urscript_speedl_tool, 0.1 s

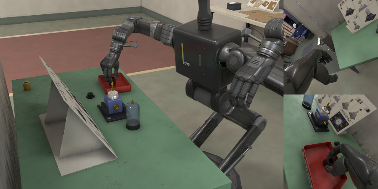R -150 609 1369, 0 100 0, -50 0 -86, 26, tips 15 26 124, 24 66 125, 7 67 125, -10 43 56, -22 41 51. L 298 409 769, 0 100 0, 82 0 57, 52, tips 15 -13 124, 21 -80 125, 4 -80 125, -12 -81 122, -28 -83 109. Base. Camera 652, 0 45 89, 100 0 0

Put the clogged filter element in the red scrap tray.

speedl(in_tool([0.002, 0.003, 0.011, 0.00, 0.00, 0.00]), a=5) # right
rq_move(227) # right
set_thumb([0.000, 0.000, 0.000]) # right
set_index([0.000, 0.000, 0.000]) # right
set_middle([0.000, 0.000, 0.000]) # right
set_ring([0.000, 0.000, 0.000]) # right
set_little([0.000, 0.000, 0.000]) # right
speedl(in_tool([0.000, 0.000, 0.000, 0.00, 0.00, 0.00]), a=5) # left
rq_move(116) # left
set_thumb([0.000, 0.000, 0.000]) # left
set_index([0.000, 0.000, 0.000]) # left
set_middle([0.000, 0.000, 0.000]) # left
set_ring([0.000, 0.000, 0.000]) # left
set_little([0.000, 0.000, 0.000]) # left
set_base([0.000, 0.000, 0.00])
